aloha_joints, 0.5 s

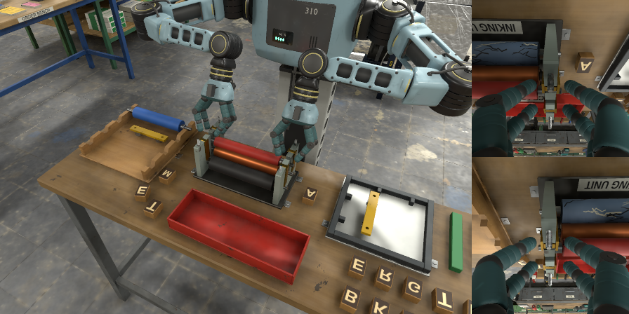R joints 82 46 -88 130 -122 88 173, 439 -113 942, 44 1 -90, -2 100 0, 34, tips 19 -25 131, 19 25 131, -19 25 131, -19 -26 131. L joints 76 46 -82 131 -124 92 173, 436 116 941, 43 0 -90, -2 100 0, 34, tips 19 25 131, 19 -25 131, -19 -25 131, -19 25 131. Torso joints 678. Base. Camera 1025 273 1469, -65 -35 -67, -46 89 -1
[1.328, 0.801, -1.427, 2.278, -2.167, 1.603, 3.022, 0.30, 0.019, 0.025, 0.131, 0.019, -0.025, 0.131, -0.019, -0.025, 0.131, -0.019, 0.025, 0.131, 1.434, 0.805, -1.528, 2.269, -2.128, 1.530, 3.019, 0.30, 0.019, -0.025, 0.131, 0.019, 0.025, 0.131, -0.019, 0.025, 0.131, -0.019, -0.026, 0.131, 0.678, 0.000, 0.000, 0.000]

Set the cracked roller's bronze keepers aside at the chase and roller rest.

[1.328, 0.801, -1.427, 2.278, -2.167, 1.603, 3.022, 0.16, 0.019, 0.016, 0.131, 0.019, -0.017, 0.131, -0.019, -0.016, 0.131, -0.019, 0.017, 0.131, 1.434, 0.805, -1.528, 2.269, -2.128, 1.531, 3.018, 0.19, 0.019, -0.017, 0.131, 0.019, 0.017, 0.131, -0.019, 0.016, 0.131, -0.019, -0.017, 0.131, 0.678, 0.000, 0.000, 0.000]
